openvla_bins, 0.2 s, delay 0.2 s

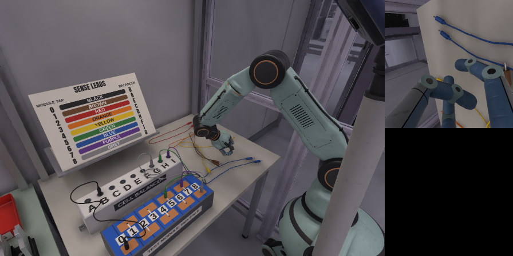R 193 98 1028, 61 43 66, -78 47 41, 29, tips 0 29 102, 17 9 147, -17 9 146. Base. Camera 742, 3 -84 -54

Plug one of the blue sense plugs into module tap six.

143 140 143 114 135 121 51 128 128 128 128 128 128 128 128 128 128 128 128
